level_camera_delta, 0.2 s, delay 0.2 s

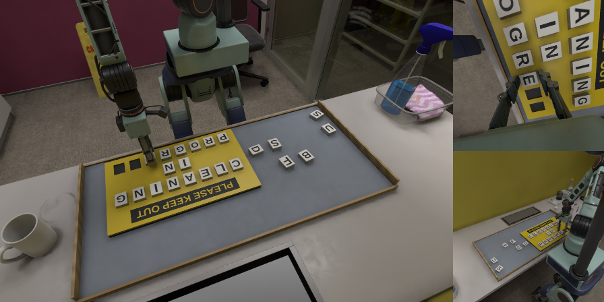R -268 599 530, 0 100 0, 34 0 -94, 49. Base. Camera 1400, -3 74 67, 100 4 0

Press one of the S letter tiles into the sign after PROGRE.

R500488500500500500500 B500500500
